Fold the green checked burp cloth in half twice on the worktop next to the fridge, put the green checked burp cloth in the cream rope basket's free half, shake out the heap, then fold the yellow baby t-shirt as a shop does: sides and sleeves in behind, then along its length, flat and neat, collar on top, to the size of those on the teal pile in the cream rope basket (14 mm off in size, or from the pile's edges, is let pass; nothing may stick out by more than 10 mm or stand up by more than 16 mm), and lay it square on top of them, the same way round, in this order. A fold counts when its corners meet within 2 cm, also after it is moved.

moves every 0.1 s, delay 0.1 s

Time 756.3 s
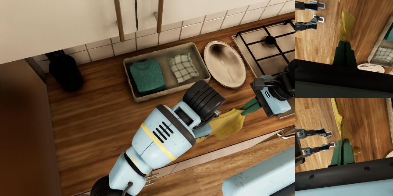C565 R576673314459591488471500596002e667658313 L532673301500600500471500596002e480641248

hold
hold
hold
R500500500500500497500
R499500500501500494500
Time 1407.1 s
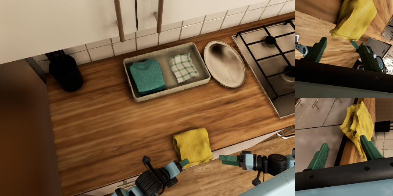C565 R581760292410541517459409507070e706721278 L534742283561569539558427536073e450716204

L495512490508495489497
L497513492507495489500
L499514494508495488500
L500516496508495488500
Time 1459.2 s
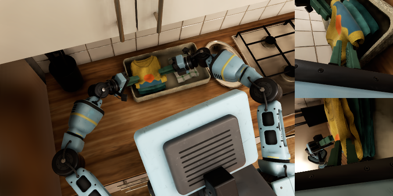C565 R514741393410543489542590509012e611692343 L490741385573544552462590477011e429717282

R500502500
hold
L500501500
hold
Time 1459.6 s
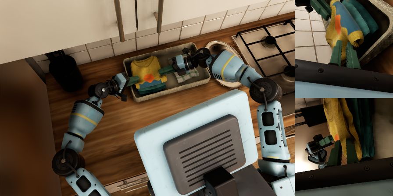C565 R514741393410543489542590509012e611692343 L490741385573544552462590477011e429717282

R500501500 L500501500
R500502500 L500501500
L500502500
R500502500
hold
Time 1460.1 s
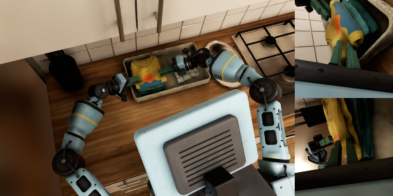C565 R514741393410543489542590509012e611692343 L490741385573544552462590477011e429717282

hold
R500500501
R500498500 L500498500
R499495500 L500495500
R499491500 L500492500
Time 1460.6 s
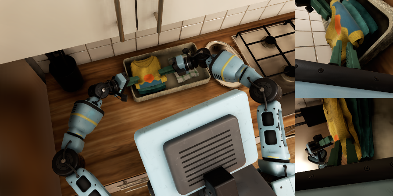C565 R514741393410543489542590509012e611692343 L489741385573544552462590477011e429717281

R500489500 L500490501500500501500
R501487500 L500488500
R502487500 L500488499
R503489500 L498488499
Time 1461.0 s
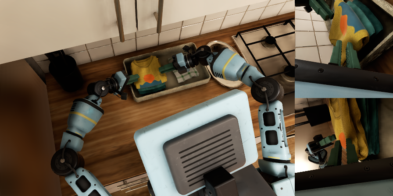C565 R515736393410543489542590509012e611690342 L490736385572545552461589477011e429714282

R504490501 L497490499
R505493501 L497493498
R507496501 L496495498
R509497500 L495497497
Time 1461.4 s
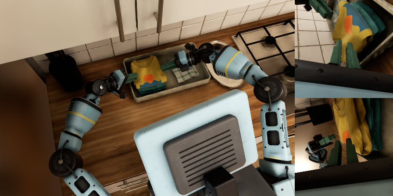C565 R516733393410543489543590509012e612687341 L488733384572545552461589477011e428712281

R510497501 L494498497
R511498500 L493498496
R512499500 L492498495
R512499501 L493499495
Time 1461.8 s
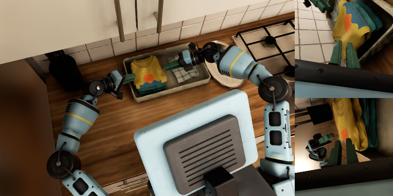C565 R521732393410543489543590509012e616686341 L485732383572545552461589477011e427712279

R511499500 L494499496
R509500500 L494500497
R506500500 L495500498
R503500500
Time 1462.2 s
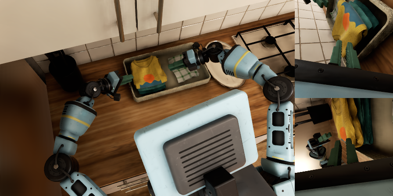C565 R526731393410543489542590509012e620685340 L483731381572545552461589477011e425712277

hold
hold
R501503500500500499503 L499503499500500500503
R502506500500500499495 L497506498500500500496
R502508500500500500493 L496509497
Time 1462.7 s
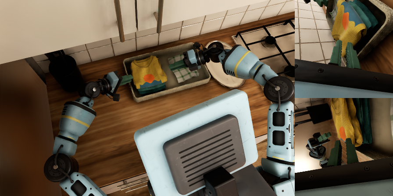C565 R526732393411544489543590509015e620685340 L482732381572545552461589477012e425712277

R503510500 L495511497
R503512499500500500497 L496511497500500499497
R502512499 L498510497
R501512499 L500511498
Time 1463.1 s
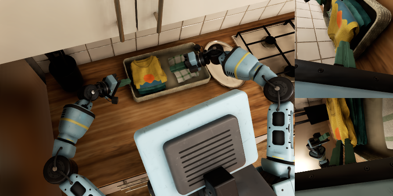C565 R527736393411544489543590509002e621687341 L480736380573544552462590477000e423715275

R502512499 L500511499
R502511499 L500510499
R501509499 L500508499
R500507499 L500506499
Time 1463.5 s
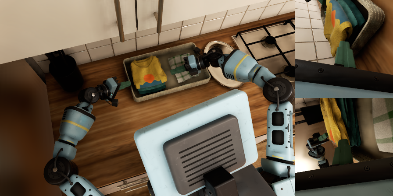C565 R528741393411544489543590509000e622690341 L480741379573544552462590477000e423718274

R500505500 L500504500
hold
R500501500
hold
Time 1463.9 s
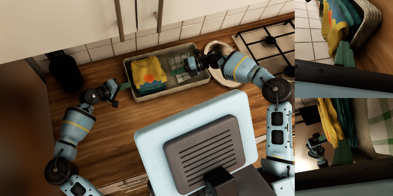C565 R528743393411544489543590509000e622691342 L480743379573544552462590477000e423719274

hold
R499501500 L502500500
R498502500 L503500501
R497502500 L504501501
R496502499 L504501501
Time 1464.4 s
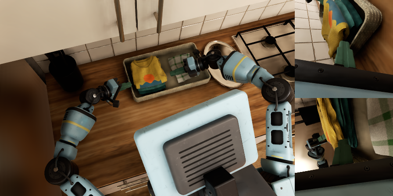C565 R528744393411544489543590509000e622692342 L481743379573544552462590477000e423719274

R495502499 L505501501
R495502499 L505500502
R496501499500499501500 L504500501500501501500
R496501499 L504500501
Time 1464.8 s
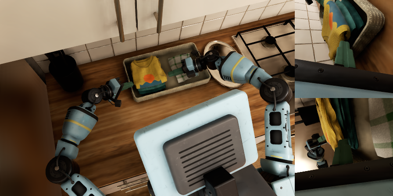C565 R526745392411544489543590509000e620692342 L483743380573544552462590477000e424719275

R495501500500500500500 L504500501500500500500
R495500500 L503500501
R495500499 L502500501
R495500499 L502500501
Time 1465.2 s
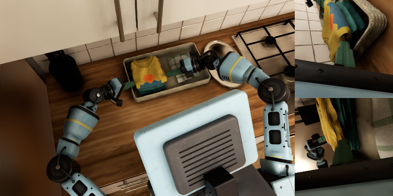C565 R524745392411543489542590509000e619693343 L485743380573545552462589477000e425718276

R495500498
R496499499
R495499499
R495499499
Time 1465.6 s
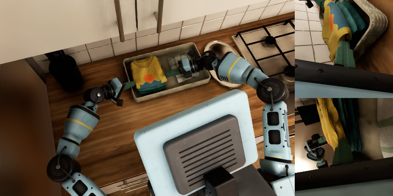C565 R522745391411543489542590509000e618693343 L485743380573545552462589477000e425718277

R496499498
R497499499
R497499499
Re497498500
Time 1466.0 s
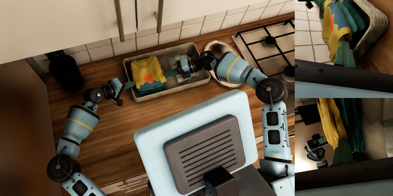C565 R520744391411543489542590509000e617693343 L485743380573545552462589477000e425718277

hold
hold
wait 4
R502500500 L498500499
R505500501 L496500499
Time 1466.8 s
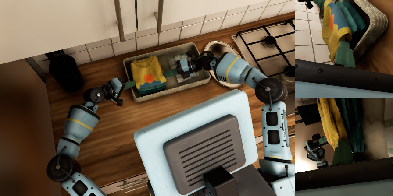C565 R520744391411543489542590509000e616692343 L485743380573545552462589477000e425718277

R508500502 L495500499
R509499502 L495499498
R509499502500501500500 L495498498500499500500
R508499502 L496497499
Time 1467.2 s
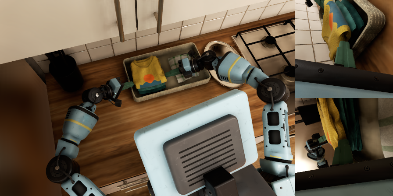C565 R522744391411543489542590509000e618692342 L483743380573545552462589477000e424718276

R507498502 L497497499
R506496503 L497497499
R506494504 L498496500
R505493504 L498495500
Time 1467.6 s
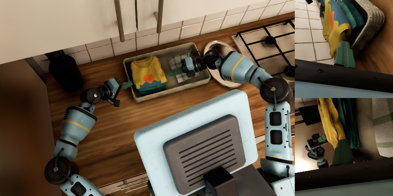C565 R526743392410543490542590509000e620691342 L481741379572545553462589477000e423718275

R504492503 L498494500
R504492504 L498493500
R503491504 L499493501
R502491503 L499494501
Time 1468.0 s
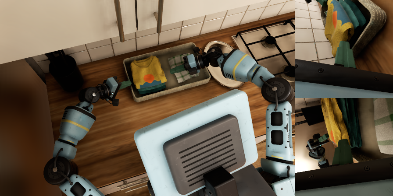C565 R528740394410543490543590509000e621690342 L481739379572544553462589477000e423717275

R501493502 L500495500
R500496502 L500496500
hold
hold
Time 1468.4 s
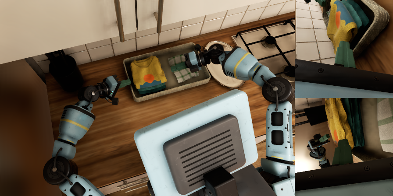C565 R528737395410543490543590509000e620689341 L480736379572545553462589477000e423716275

hold
R498498498
R495495496
R491493494
R489493491
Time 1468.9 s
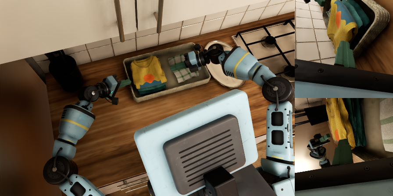C565 R527736394410543490543590509000e620688341 L480736379572545553462589477000e423715275

R488495490
R488497490
R486500489
R485500489
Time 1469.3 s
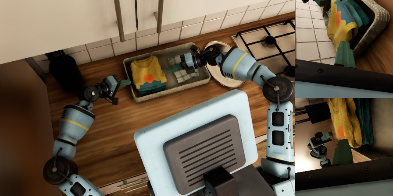C565 R522734390410543490543590509000e619685340 L480736379572545553462589477000e423716275

R486501490
R489502491
R494504496
R498507499
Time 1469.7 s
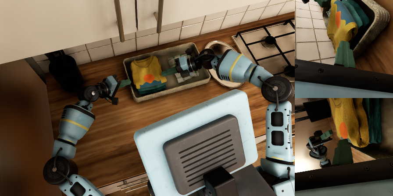C565 R516734386410543490543590509000e617685340 L480736379572545553462589477000e423716275

R500511500
R500513500
R500512500
R500508500
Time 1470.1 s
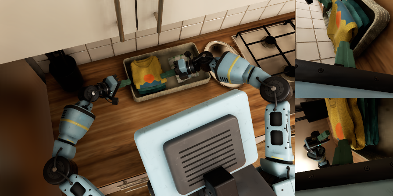C565 R516738385410543490543590509000e617687341 L480736379572545553462589477000e423716275

hold
hold
R500501500
hold
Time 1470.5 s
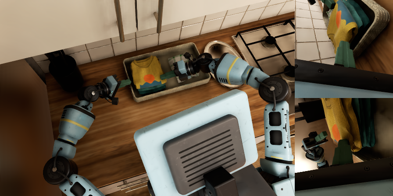C565 R516740385410543490542590509000e617688341 L480736379572545553462589477000e423715275

hold
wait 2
R500501500
hold
R500502500
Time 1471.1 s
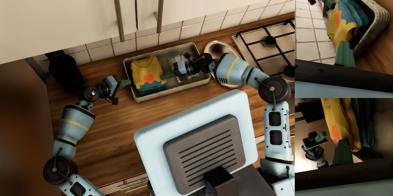C565 R516741385410543490542590509000e617689342 L480736379572545553462589477000e423716275

hold
hold
R500501500
hold
hold
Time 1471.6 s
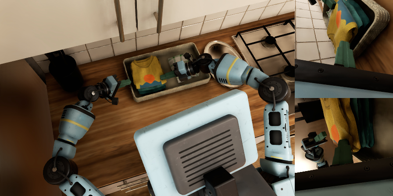C565 R516741385410543490542590509000e617689342 L480736379572545553462589477000e423716275

R501501500
hold
R500502500
hold
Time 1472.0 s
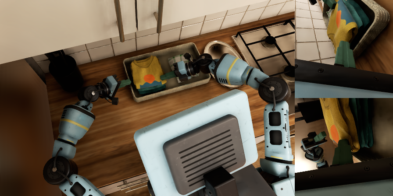C565 R516742385410543490542590509000e617689342 L480736379572545553462589477000e423716275

hold
hold
R500501500
hold
hold
R500501500
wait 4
R500496501
R500490501501499500500
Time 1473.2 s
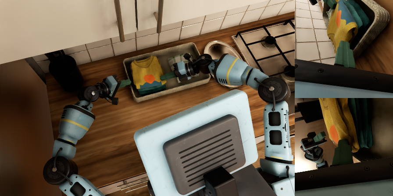C565 R516742385410543489542590509000e617689342 L480736379572545553462589477000e423716275

R500485500
R500483500500500500500
R500486500
R499490502
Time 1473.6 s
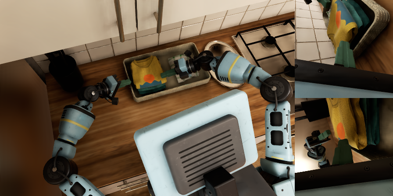C565 R516736386410543489542590510000e617686341 L480736379572544553462589477000e423716275

R497494507
R496496513
R495498517
R494498520e478508503
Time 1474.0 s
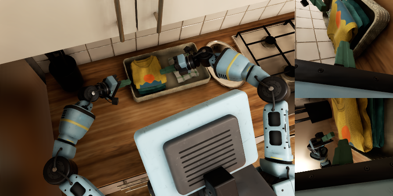C565 R515733389411543489542590510000e615686341 L480736379572545553462589477000e423716275

R494499519e476507502
R495500517e477507501
R495501516e478510501
R495502515e477512501
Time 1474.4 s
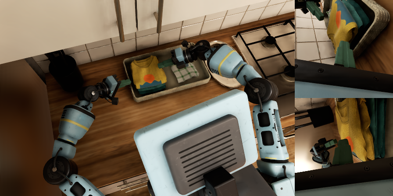C565 R512733398411543489542590509000e605689342 L480737379572545553462589477000e423715275

R495503514e478514500
R495502512e480514499
R497503508501500500500
R498500505
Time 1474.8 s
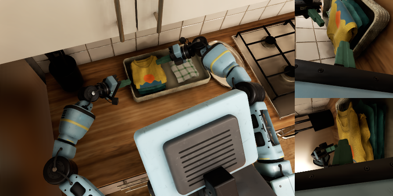C565 R510734403411543489542590509000e595695342 L480737379572545553462589477000e423716275

R500501502
hold
hold
hold
R500503500
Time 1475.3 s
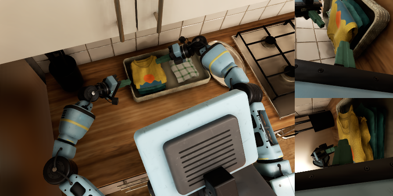C565 R510734404410543489542590510000e593697342 L480736379572545553462589477000e423715275

R499505500
R499508501499500500500
R499509501
R500510501
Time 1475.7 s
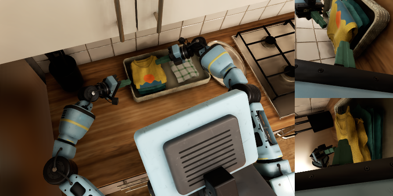C565 R510737404410543489542590509000e593699342 L480736379572545553462589477000e423715275

R500508501
R500506501499500500500
R499504501
R500503500
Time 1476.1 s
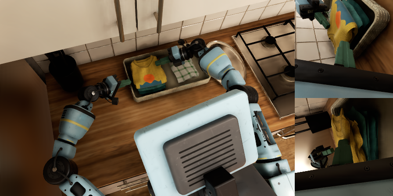C565 R510740405410543489542590509000e592703342 L480736379572545553462589477000e423715275

hold
hold
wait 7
R500501500
R500502500
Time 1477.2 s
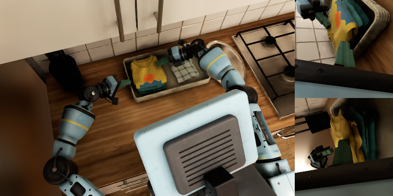C565 R510741405410543489542590509000e592703342 L480736379572545553462589477000e423715275

R500503500
hold
R500502500
hold
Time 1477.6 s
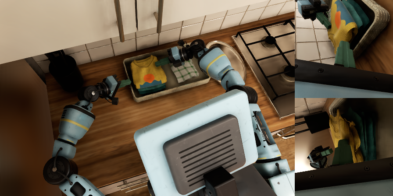C565 R510741405410543489542590509000e592704342 L480736379572545553462589477000e423715275

R500502500
R500502501
R500502500
R499502500
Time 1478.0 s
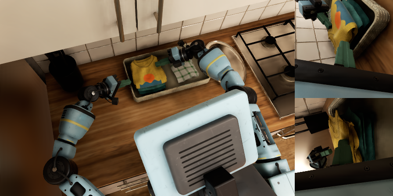C565 R510742405410543489542590509000e591705342 L480736379572545553462589477000e423715275

R500502500
R500503500
R500502500
R500502500
